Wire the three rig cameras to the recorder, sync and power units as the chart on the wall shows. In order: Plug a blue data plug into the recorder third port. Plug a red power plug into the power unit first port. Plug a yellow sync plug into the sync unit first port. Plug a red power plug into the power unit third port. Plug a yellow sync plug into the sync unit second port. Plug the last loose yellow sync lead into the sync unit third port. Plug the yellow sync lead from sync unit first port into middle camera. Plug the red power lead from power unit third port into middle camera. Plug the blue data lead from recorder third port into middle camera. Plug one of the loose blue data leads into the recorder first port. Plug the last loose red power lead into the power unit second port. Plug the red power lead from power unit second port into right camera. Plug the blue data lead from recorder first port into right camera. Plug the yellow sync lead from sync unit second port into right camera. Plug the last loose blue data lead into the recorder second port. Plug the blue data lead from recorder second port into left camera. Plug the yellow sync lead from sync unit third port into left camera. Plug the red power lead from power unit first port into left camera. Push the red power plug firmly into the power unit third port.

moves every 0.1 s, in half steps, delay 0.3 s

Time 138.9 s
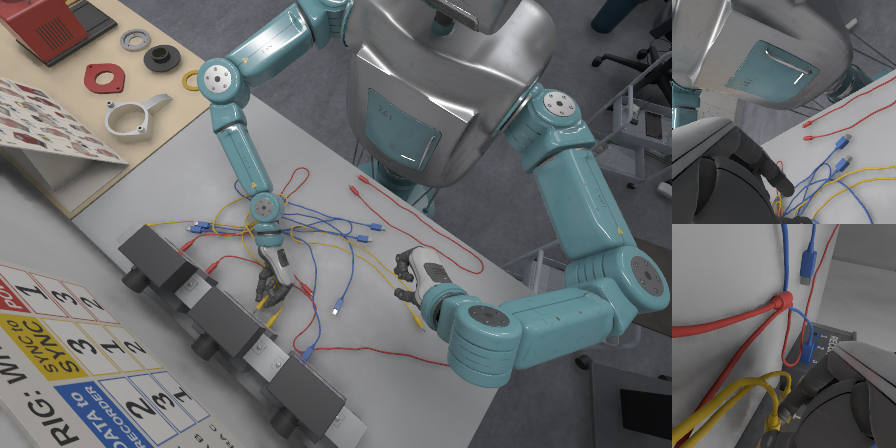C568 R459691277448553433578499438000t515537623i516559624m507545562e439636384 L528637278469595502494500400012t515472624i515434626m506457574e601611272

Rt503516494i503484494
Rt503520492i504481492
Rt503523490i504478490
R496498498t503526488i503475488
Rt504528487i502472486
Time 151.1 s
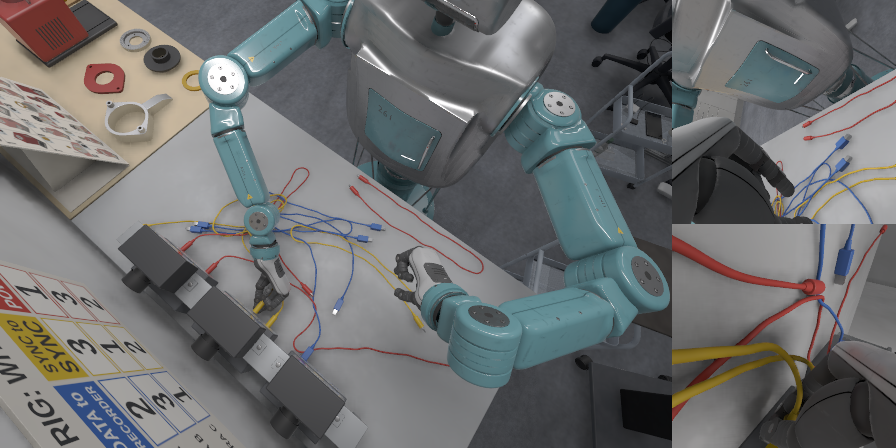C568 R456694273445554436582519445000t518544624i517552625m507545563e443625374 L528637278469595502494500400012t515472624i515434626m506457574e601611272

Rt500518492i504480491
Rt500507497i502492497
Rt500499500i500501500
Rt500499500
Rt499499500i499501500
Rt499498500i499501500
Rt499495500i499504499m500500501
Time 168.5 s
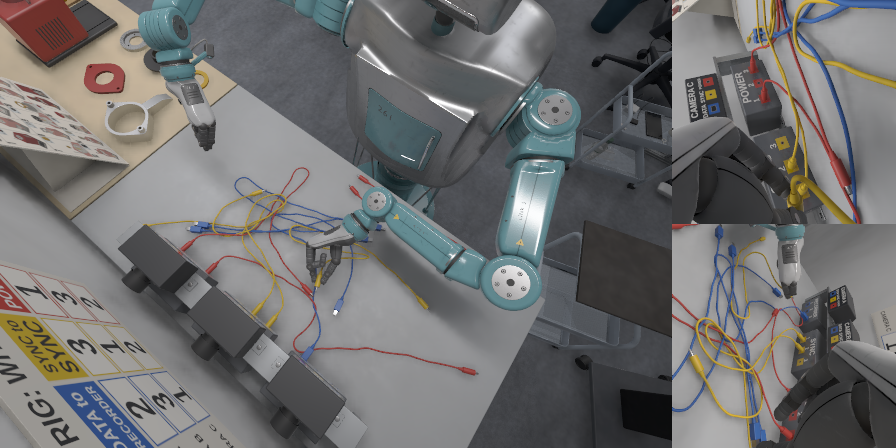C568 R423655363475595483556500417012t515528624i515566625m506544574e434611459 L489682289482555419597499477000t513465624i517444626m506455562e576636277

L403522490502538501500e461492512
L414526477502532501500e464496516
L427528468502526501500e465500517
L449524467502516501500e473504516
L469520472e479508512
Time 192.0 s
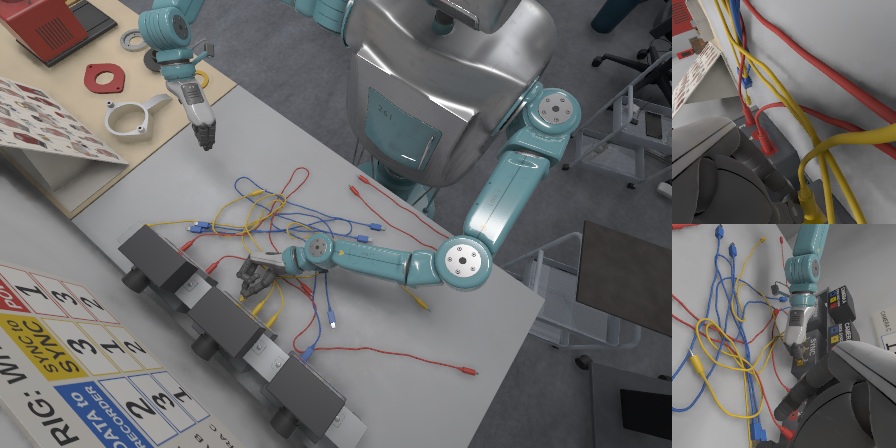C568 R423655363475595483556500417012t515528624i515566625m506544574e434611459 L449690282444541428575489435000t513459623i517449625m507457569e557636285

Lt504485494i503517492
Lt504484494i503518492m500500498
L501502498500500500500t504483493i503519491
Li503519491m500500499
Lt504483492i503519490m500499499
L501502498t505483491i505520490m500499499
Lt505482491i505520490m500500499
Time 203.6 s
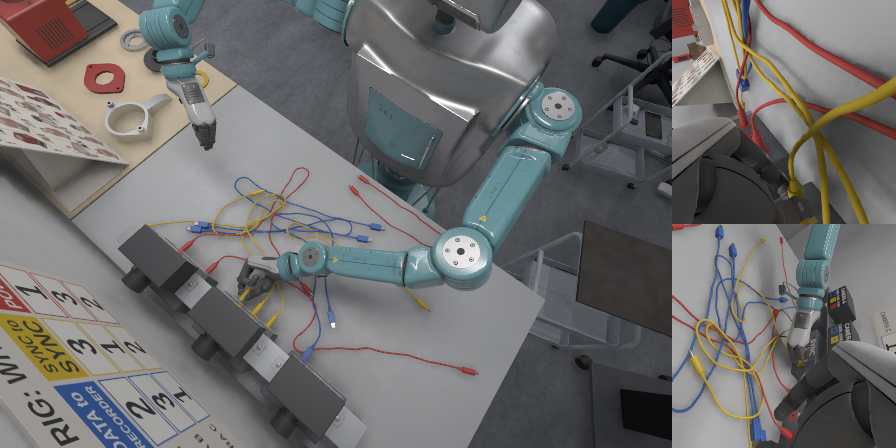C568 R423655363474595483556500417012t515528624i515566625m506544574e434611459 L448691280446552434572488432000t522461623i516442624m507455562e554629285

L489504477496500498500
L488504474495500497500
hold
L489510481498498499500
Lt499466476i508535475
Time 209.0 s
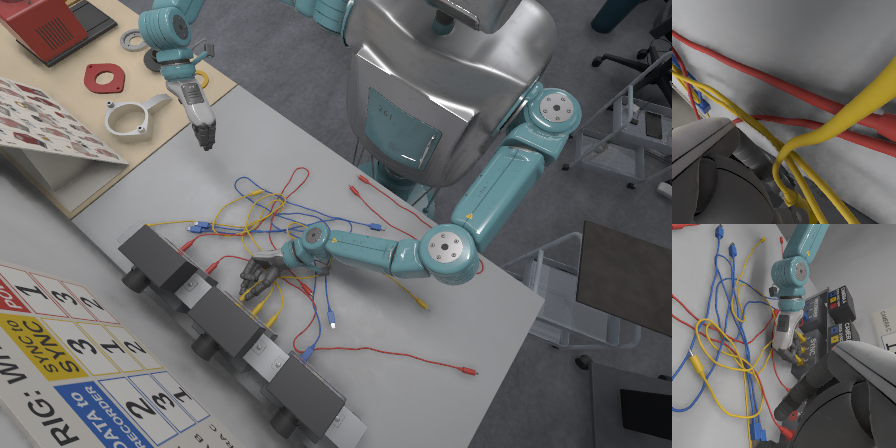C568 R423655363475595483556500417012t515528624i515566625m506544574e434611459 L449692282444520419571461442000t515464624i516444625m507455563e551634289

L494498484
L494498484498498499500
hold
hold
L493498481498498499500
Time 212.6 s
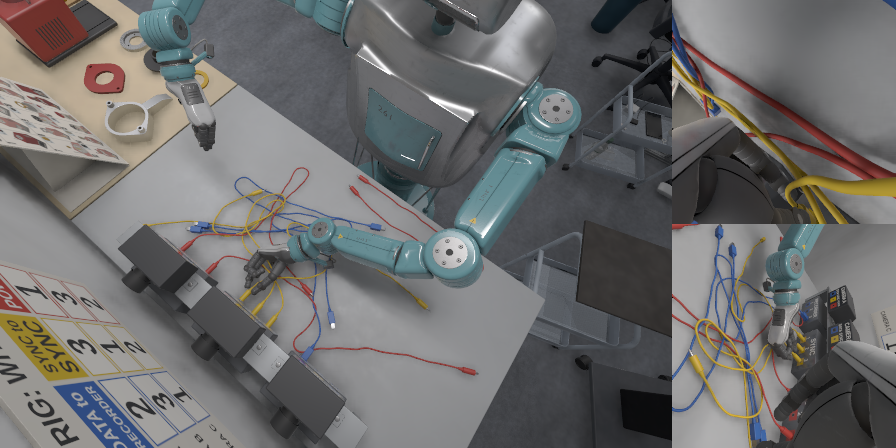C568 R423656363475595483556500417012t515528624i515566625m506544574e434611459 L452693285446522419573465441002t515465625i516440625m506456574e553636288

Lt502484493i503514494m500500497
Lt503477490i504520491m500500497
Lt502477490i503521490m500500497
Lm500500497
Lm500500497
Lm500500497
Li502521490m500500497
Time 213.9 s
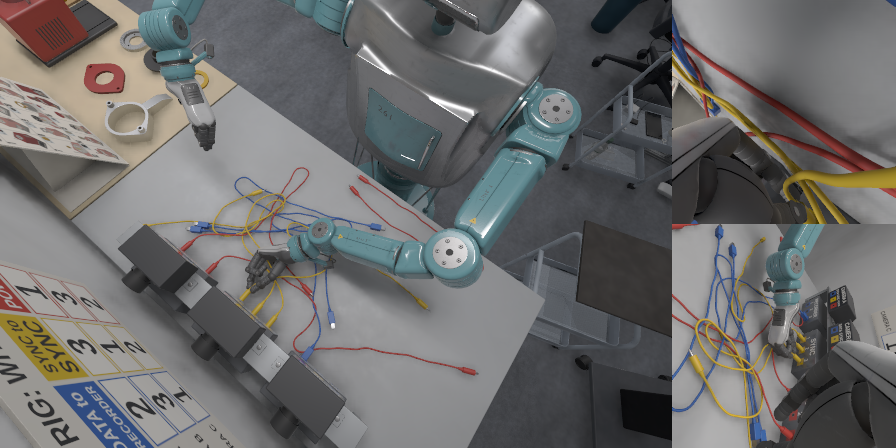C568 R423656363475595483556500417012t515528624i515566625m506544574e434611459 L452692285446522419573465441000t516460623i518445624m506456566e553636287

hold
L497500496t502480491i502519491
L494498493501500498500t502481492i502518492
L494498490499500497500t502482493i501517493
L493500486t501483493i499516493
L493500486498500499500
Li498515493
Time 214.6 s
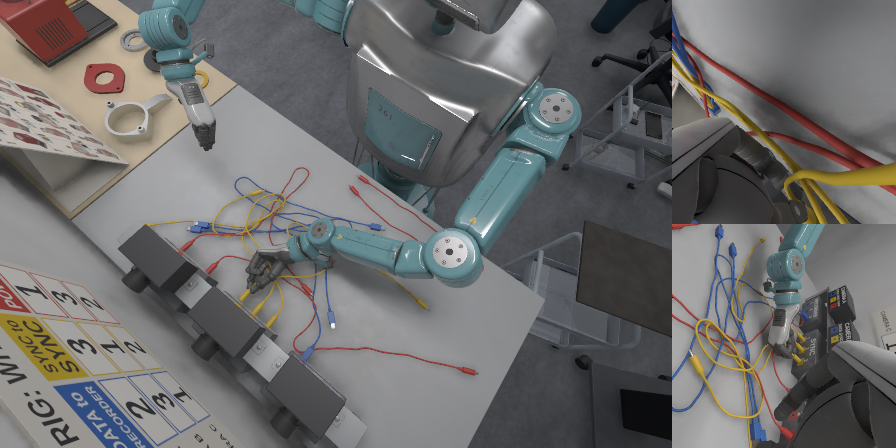C568 R423655363475595483556500417012t515528624i515566625m506544574e434611459 L452692285446522419573465441000t517460623i521445624m506455563e553635288

Lt500484494
Lt501484494i500515494
hold
L494498484
L493498481498498499500
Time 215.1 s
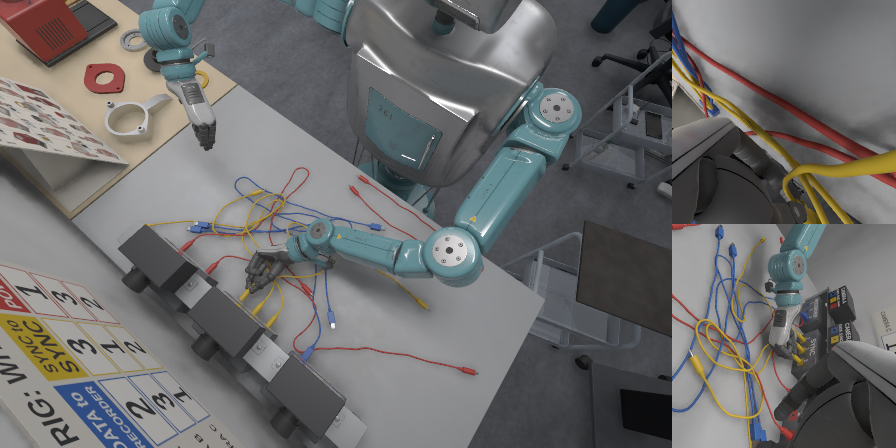C568 R423655363475595483556500417012t515528624i515566625m506544574e434611459 L451692285445523420572464441000t515460623i517445624m506455563e553635288

L492498479
L491498478
L491498478498500499500
hold
hold
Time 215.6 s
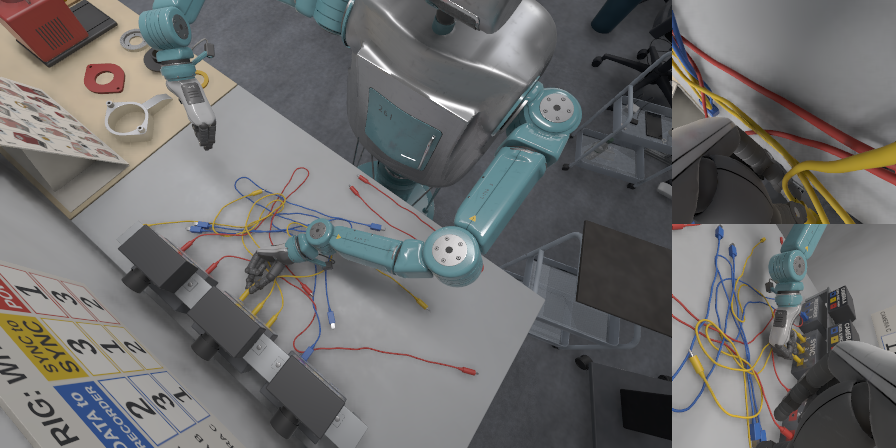C568 R423655363474595483556500417012t515528624i515566625m506544574e434611459 L451692285445523420572464441000t515460623i519445625m506455563e552635288

L490498475
L487498472496498500500
hold
L490498471
hold
hold
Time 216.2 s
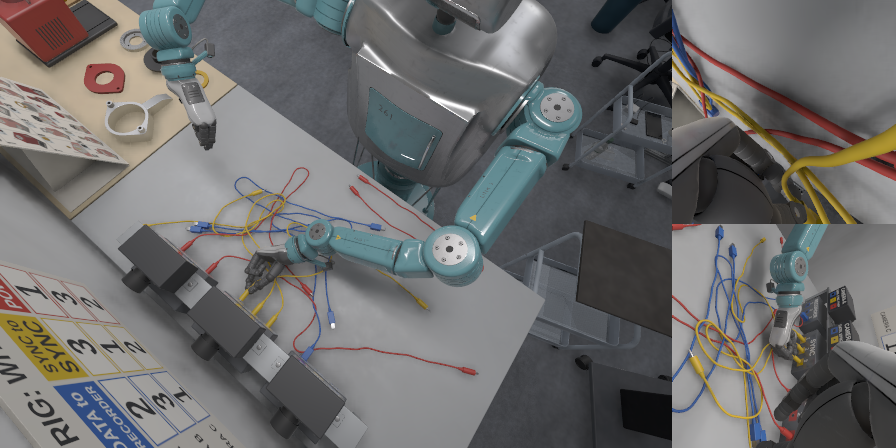C568 R423655363474595483556500417012t515528624i515566625m506544574e434611459 L451692285445524420571463440000t515460623i519444625m506455563e552634288

L488496470498498499500
L487496467
hold
L487498467
Lt501487495i500514494e492492503
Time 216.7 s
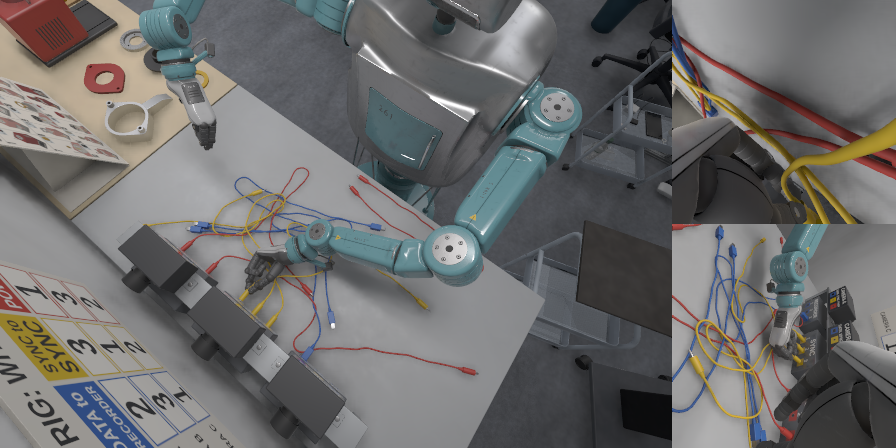C568 R423655363474595483556500417012t515528624i515566625m506544574e434611459 L451692285445524420571462440000t516460623i519444625m506455563e552634288

Lt501489496i499510496m500500501
Lt501491497i499508497
Lt501495499i500503499m500501503
L492498480498496504500
L493498486500496504500m500501504
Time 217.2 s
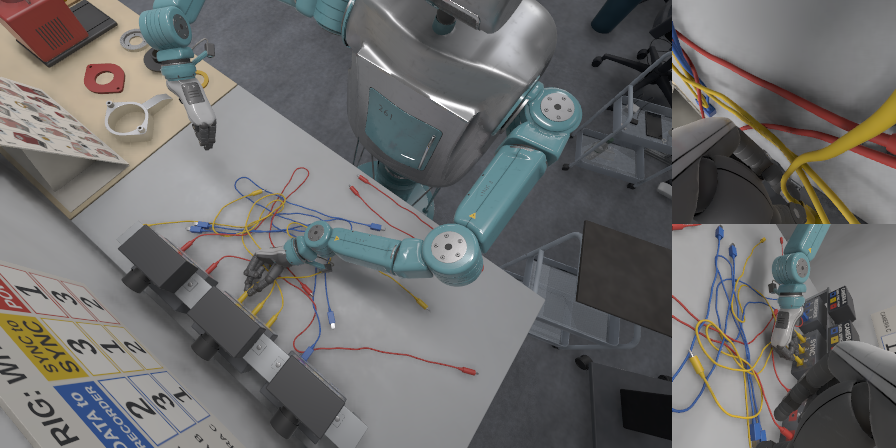C568 R423655363474595483556500417012t515528624i515566625m506544574e434611459 L451692283445524420570462440000t515460623i518445625m506455563e551633288

L496500489502496505500
L498500495504498506500t501495499m500500503
L500500500504498506500
L501500503502498505500
L501500503t501493498i500506498
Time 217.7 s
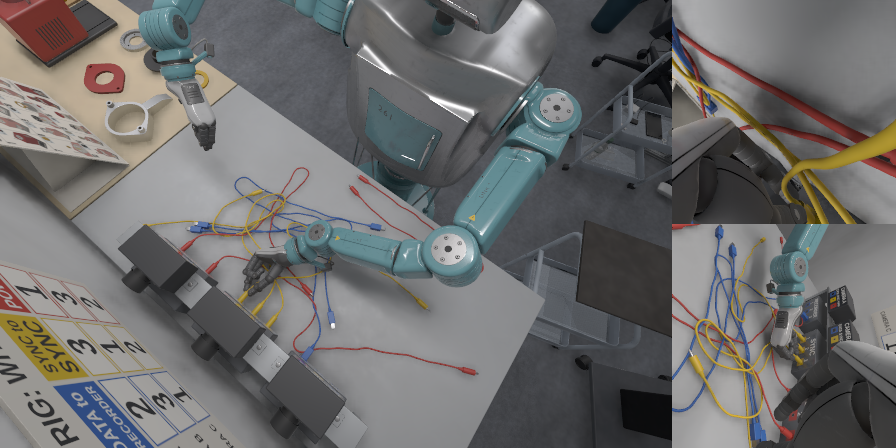C568 R423655363475595483556500417012t515528624i515566625m506544574e434611459 L451692284446523419573465441000t515461624i517444625m506456568e552634288

L501500503501500503500t501492498m500500499
Lt501491497i501507497m500500498
Lt501493498i501506498m500500497
R503502499 Lm500500497
R515514492502506496500 Lt501491497i501507498m500500497
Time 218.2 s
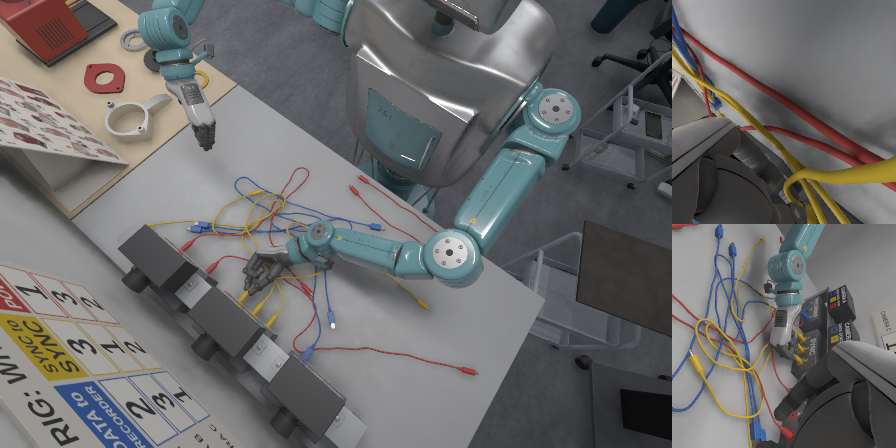C568 R423655363475595483556500417012t515528624i515566625m506544574e434611459 L451692284446522419574468441000t515461624i516444625m506456568e553636287

R530530483503512493500 Lt501493497i501506498m500500497
R545548475508520488500 Lt501492497i501507498m500499498
R557560469509524486500 Lt502490497i502509497
R560568467506522487500 Lt502488496i502510496
R557570469502516490500 Lt502490497i501508497
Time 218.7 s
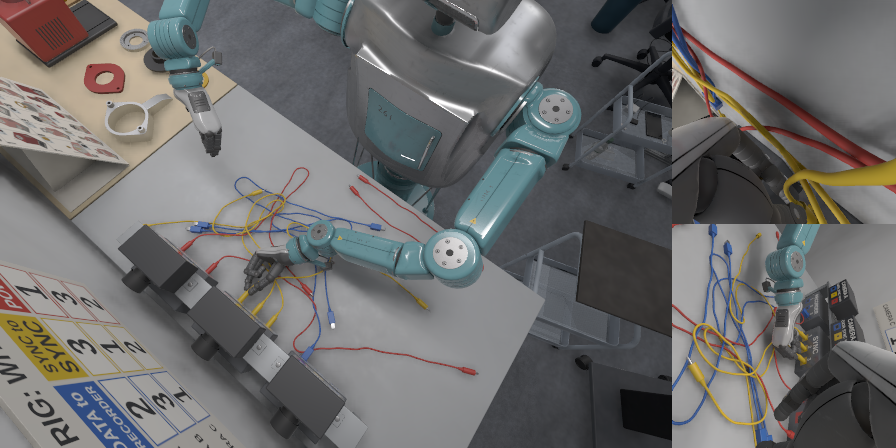C568 R427660360477596486551500414012t515528624i515566625m506544574e434611457 L451692284445522419574468441000t514461624i516444625m506456564e553636287

R550574473503508495500 Lt501492498i500506498m500500499
R544574477e484504450 Lt502490497i501508497
R529564485e488506459 Lt501492498i501506498
R515550492498500499500e493508472 Lt501493498
R505530498e497508488 L500500500i501505498
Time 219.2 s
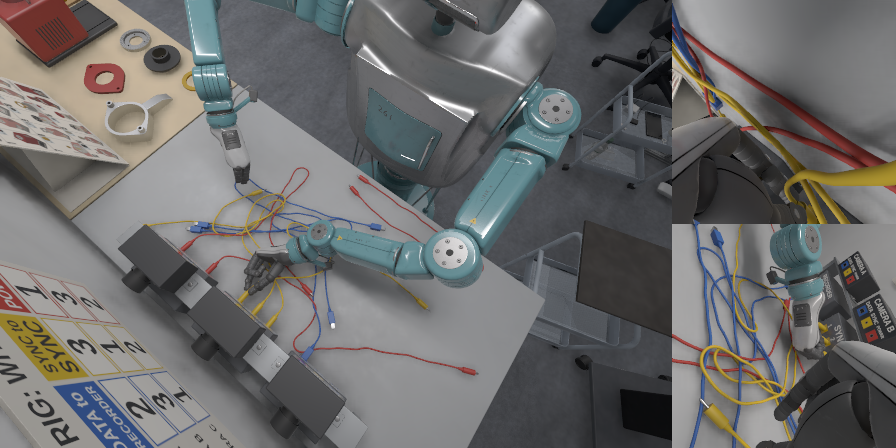C568 R442679353484598494538501408012t515528624i515566625m506544574e429611447 L451692284446522419574468441000t514461624i516444625m506455563e553636287

Lm500500501
Lt501494498
Li500504499m500500502
R502502501 Li501505499
R514520504 Lt502493498
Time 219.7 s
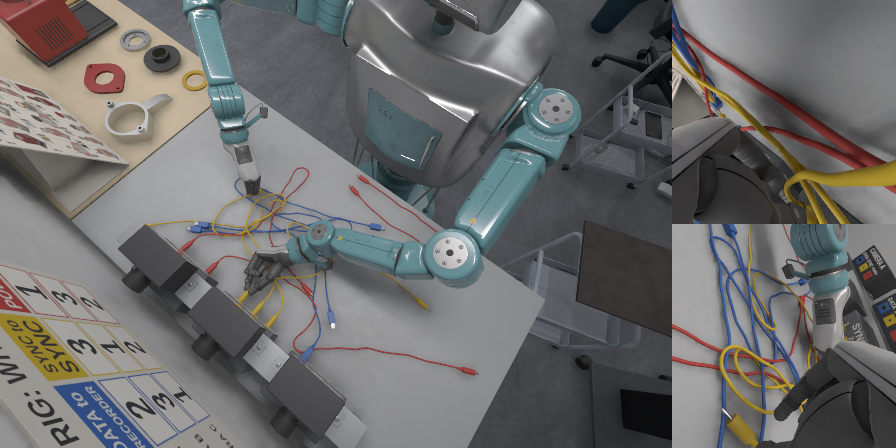C568 R445688351484599493538500408012t515528624i515566625m506544574e427612440 L451692284445522419574468441000t514461624i516444625m507455563e553636287

R525536508500502500500
R519538507 Lt501494498
R507532503 Lt501495499i500504499
R502522501 Li500503499m500501501
R500512500 Lt501496499m500501502
R500508500 Lt501495499m500501502
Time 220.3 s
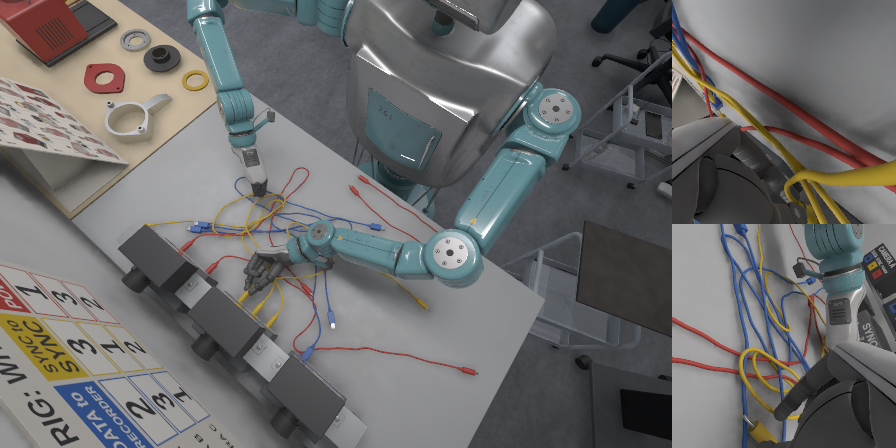C568 R449693352484599494537500407012t515528624i515566625m506544574e427615439 L451692284445522419574468441000t515461624i517444625m507455564e553636287

Rt501501500 Lm500500502
hold
Rt501502500 Lt501496499m500500502
Rt501503500i500498500 Lt501497499i500502500
Rt501505500i500496500 Lm500500502
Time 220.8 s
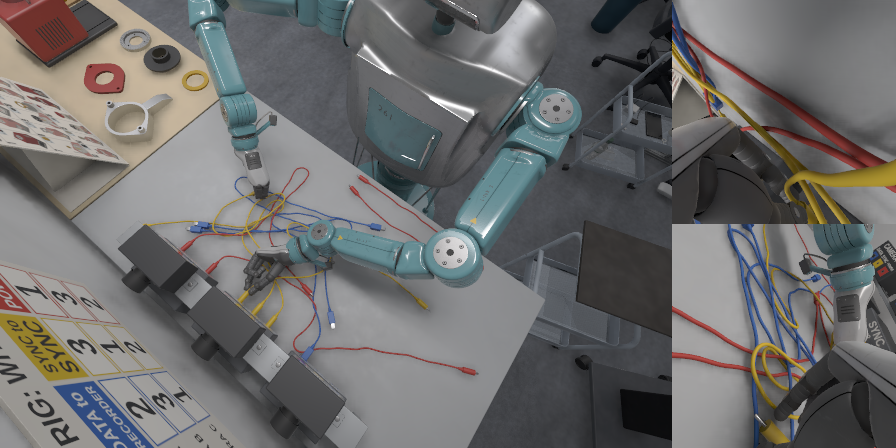C568 R449696352484598494537500407013t514527624i515566625m506544574e427616438 L451692284445522419574468441000t515461625i516444625m507456567e553636287

Lm500500502
Rt501500500i501496500 Lm500500502
Rt501500500i500496501
Ri500496501 Lm500500502
Ri501494500
Ri501492499
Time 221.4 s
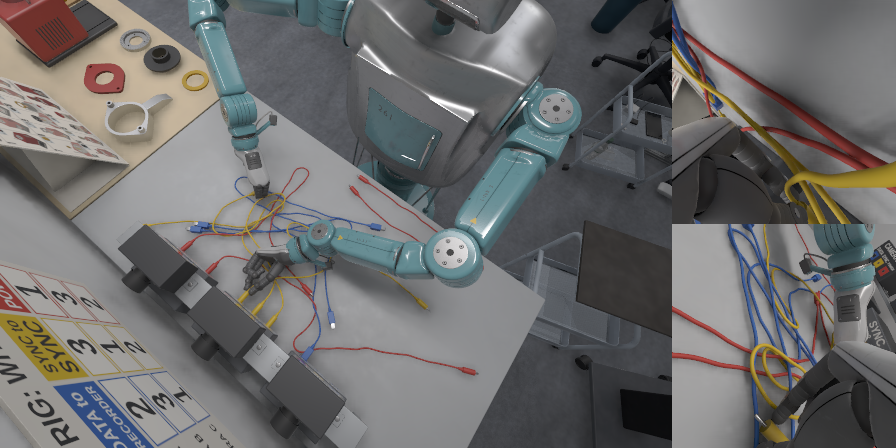C568 R449696352484598494537500407010t514527625i516561625m506544574e427616438 L451692284445522419574468441000t515462625i516444626m507456570e553636287

Ri501493499
Ri501494499
Ri501495499
Rt501507499
Rt502517496i502487495m500500497
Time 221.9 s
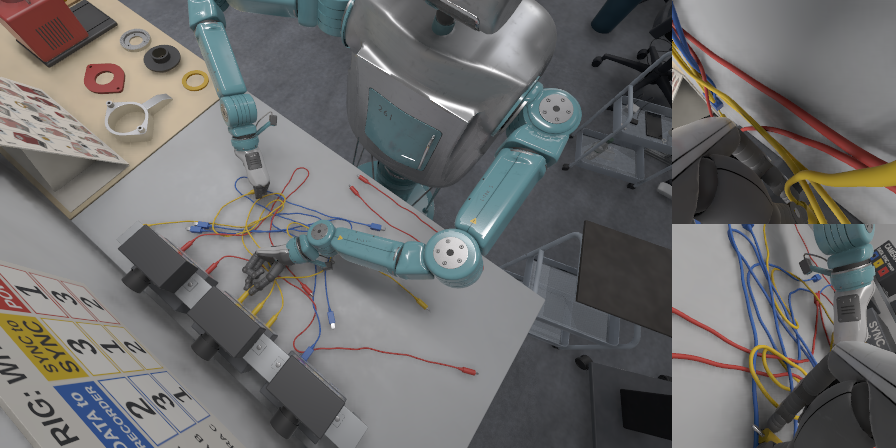C568 R449696352484598494537500407006t514527625i516552626m506544574e427616438 L451692284445522419574468441000t515462625i516444626m507456572e553636287

Rt503526492i504479490
Rt504528490i505477488m500500497
Rt504524492i504480490m500500497
Rt503519495i503486494m500500497
Rt503514497i502491497m500500497
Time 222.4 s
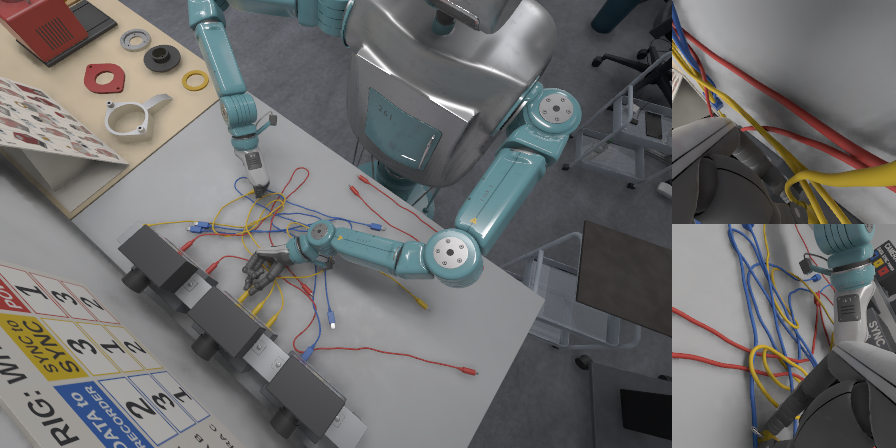C568 R449696352484598494537500407002t514529624i517549625m506544572e427616438 L451692284445522419574468441000t515462625i516444626m507456572e553636287

Rt502510498i501495498m500500497
Ri501494498m500500499
Rt502511498i501492497m500500501
hold
Rt503513497i502490496
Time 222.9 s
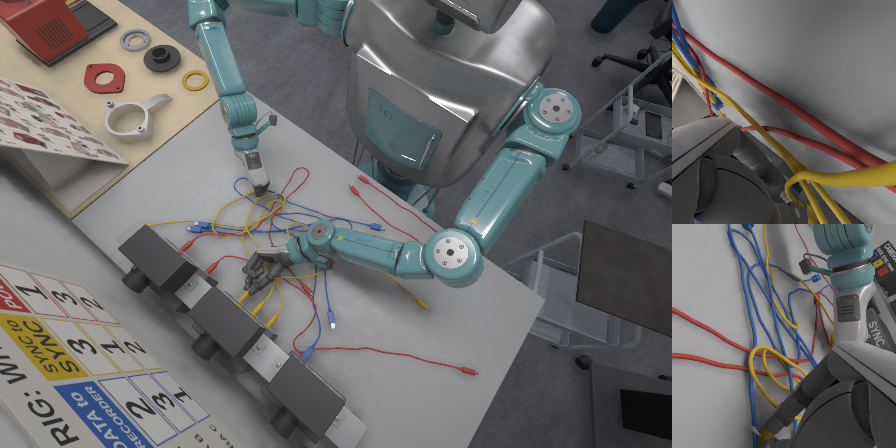C568 R449696352484598494537500407003t514529625i517550625m506544567e427616438 L451692284445522419574468441000t515462625i516444626m507456572e553636287

R497504501t503514497i502489496
R497500501t503515496i502488495
R498490499t502512497i501490496
R500478500t502510498i500492497
R500470500
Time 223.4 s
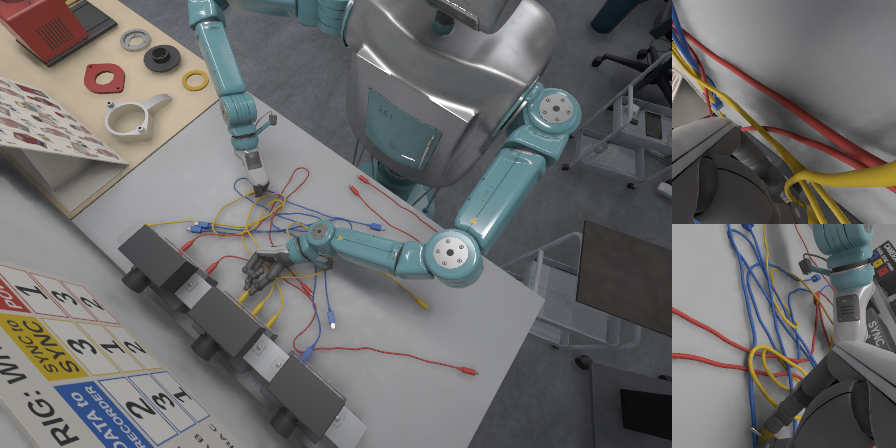C568 R449696352484598494537500407002t514530625i518550625m506544568e427616438 L451692284445522419574468441000t515462625i516444626m507456572e553636287

R498464499m500500501
R500474500t501507498
Rt502509498i501495498
Rt502510497i501494497m500500499
Rt502510497i501493497
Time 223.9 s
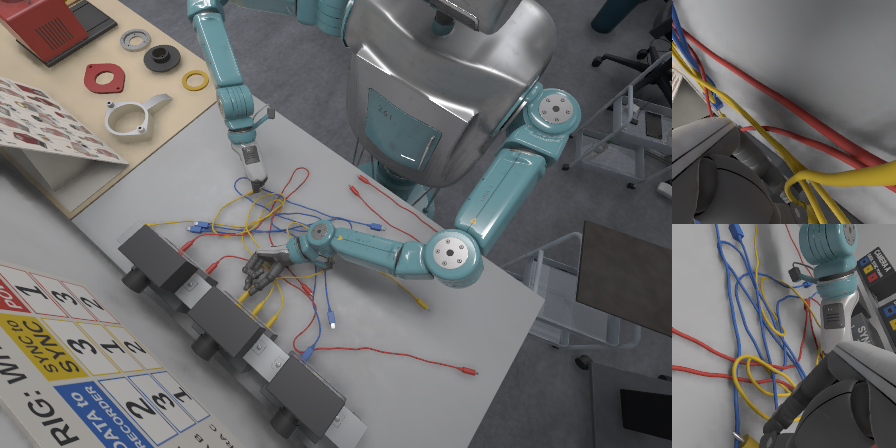C568 R449689352484598493537500407000t514535624i518546624m506544569e427614441 L451692284445522419574468441000t515462625i516444626m507456572e553636287

R500500500 L500500500
Rt502504499i500501500m500500501
Rt501495500i498513501m500500504
Rt501490500i498519501m500500506
Rt500490501i497517501
Rt500494501i498509501m500500502
Ri499503500
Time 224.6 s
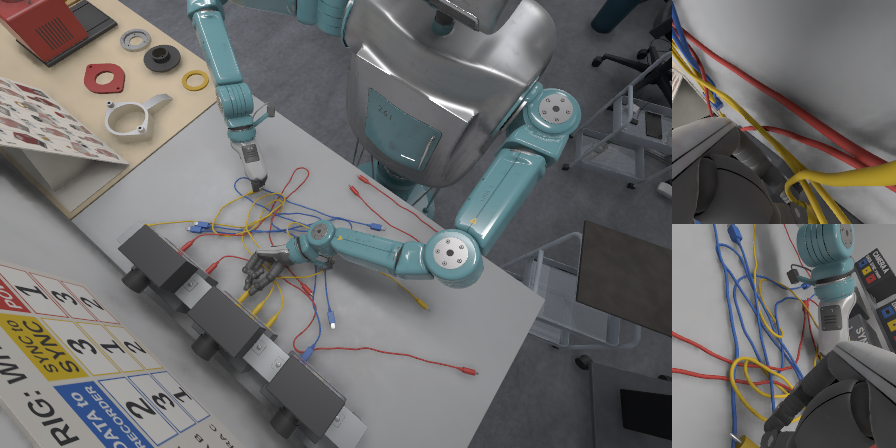C568 R449688352484599493537500407000t515537623i518550625m506544570e427614441 L451692284445522419574468441000t515462625i516444626m507456572e554636287

hold
hold
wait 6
R487518500500492500500
R475534501500486500500
R479538501500486500500e498514495
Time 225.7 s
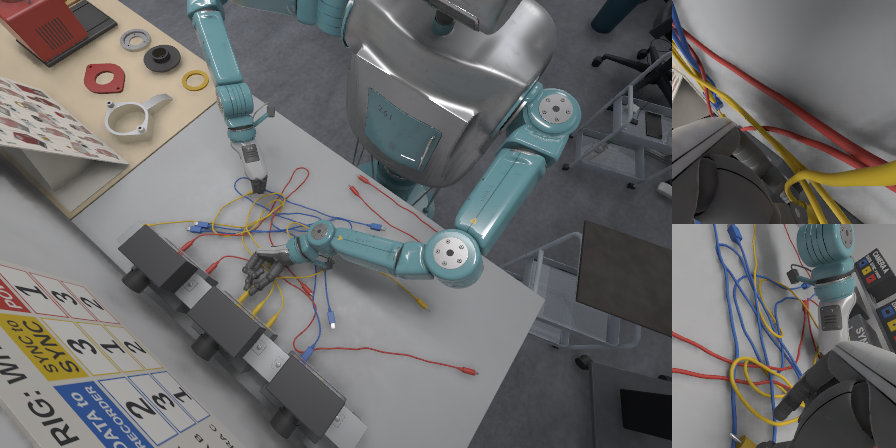C568 R449688352484599493537500407013t515527625i515566625m506544574e427614441 L451692284445522419574468441000t515462625i516444626m507456572e554636287

R491530500500488500500e498516495
R497522501
R500512500
R502506501
hold
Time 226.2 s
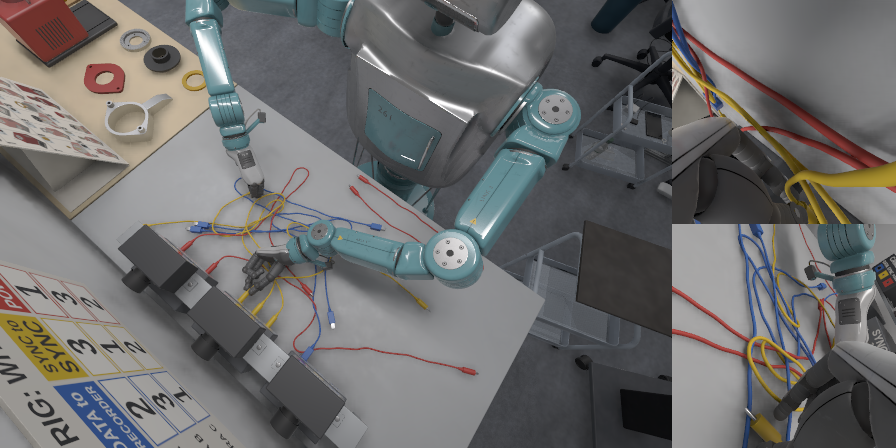C568 R446696352485599492547500412013t515527625i515566625m506544574e427616440 L451692284445522419574468441000t515462625i516444626m507456572e553636287

hold
R508504506t501501500
R515504510
R514502509
hold
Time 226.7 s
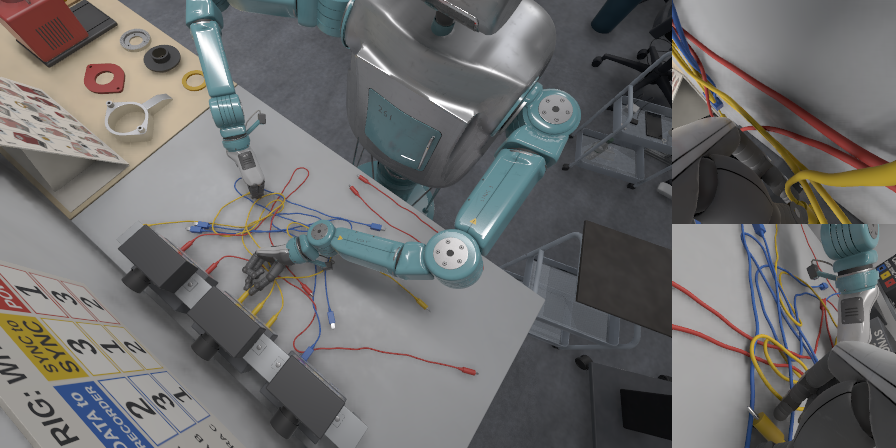C568 R446696352485598492547500412013t514527625i515566625m506544574e427617439 L451692284445522419574468441000t515462625i516444626m507456572e553636287

hold
Rt502500500
Rt501503500i500498500
R500504500t501505500i500496500
hold
R499506502t500506500i500495500
Rt501506500i501495500
